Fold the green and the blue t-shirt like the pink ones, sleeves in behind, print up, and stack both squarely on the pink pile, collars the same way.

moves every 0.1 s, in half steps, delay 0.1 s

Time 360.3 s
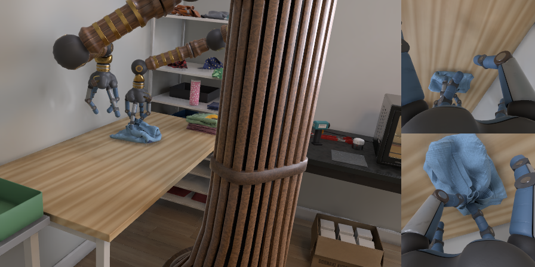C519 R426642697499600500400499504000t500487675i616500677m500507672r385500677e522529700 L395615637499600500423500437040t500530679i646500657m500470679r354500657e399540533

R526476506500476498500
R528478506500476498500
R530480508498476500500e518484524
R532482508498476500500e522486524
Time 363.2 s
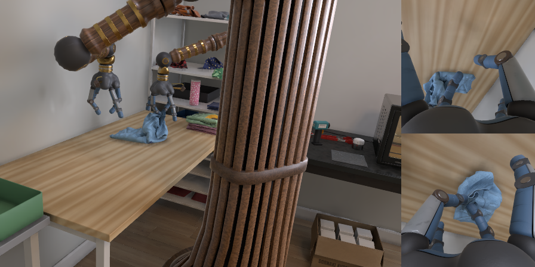C519 R456631703500600500429500430000t500487675i616500677m499507672r385500677e550519723 L399615636499600500424500435041t500531679i646500657m500470679r354500657e400541531

R518492476 L526502492500496500500
R518492478e506494504 L528502490
R520492476e506494504 L530502490500496500500
R522492474e508498504 L532502492500496500500
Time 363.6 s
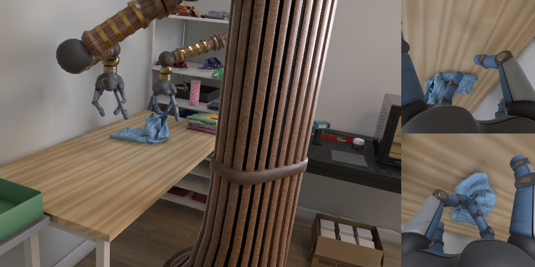C519 R459629698500600500429500430000t500487675i616500677m499507672r385500677e552519724 L404616634499600500425500433041t500531679i646500657m500470679r354500657e402542530

R524494474e510502504 L532502490500496500500e502504500
R524496476e510502502 L532502490500496500500e502504500
R524498474e510502502 L532502490498496500500e508508500
R526500474 L534502490498496500500
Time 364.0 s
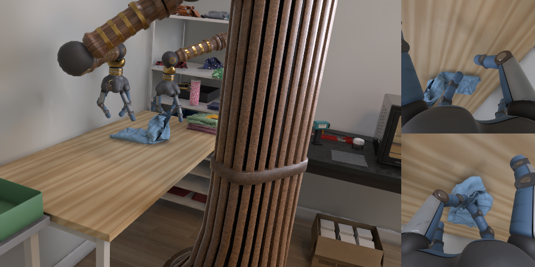C519 R464628692500600500429500430000t500487675i616500677m499507672r385500677e555518725 L411617632499600500428500431041t500531679i646500657m500470679r354500657e403544528

R528502474 L534502490500496500500
R528506474 L536504492500496498500
R528508474 L538504492500496500500
R530510476 L536504492500496500500
